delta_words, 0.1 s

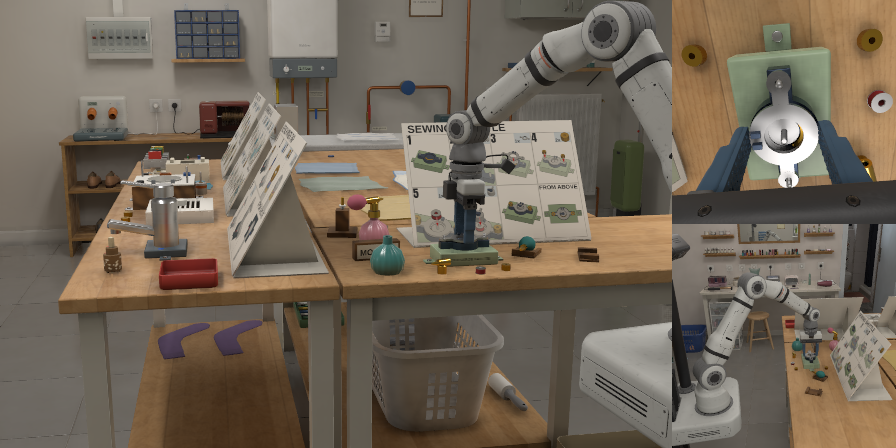R 267 403 1664, -1 100 0, 15 0 -99, 55. Base. Camera 460, 0 22 98, 100 0 0

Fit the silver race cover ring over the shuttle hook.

R right 0 tipaway 0 open 13
